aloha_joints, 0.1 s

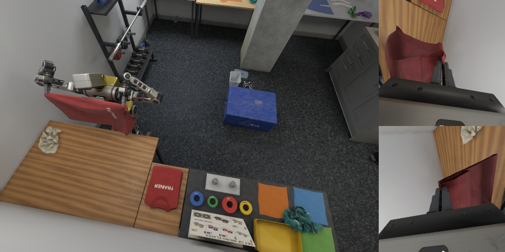R joints 153 80 -66 132 -66 113 -33, 239 -303 1349, 81 0 -58, -58 0 -81, 3. L joints 151 83 -64 131 -67 113 -37, 242 316 1349, 81 -1 -58, 58 0 81, 4. Torso joints 455. Base. Camera 893 904 2361, -48 -6 -87, -17 99 2
[2.631, 1.445, -1.123, 2.285, -1.167, 1.966, -0.645, 0.04, 2.668, 1.401, -1.146, 2.303, -1.150, 1.970, -0.575, 0.03, 0.455, 0.000, 0.000, 0.000]

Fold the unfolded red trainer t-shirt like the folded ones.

[2.683, 1.462, -1.182, 2.302, -1.166, 1.952, -0.647, 0.06, 2.684, 1.416, -1.167, 2.319, -1.150, 1.959, -0.575, 0.02, 0.467, 0.000, 0.000, 0.000]
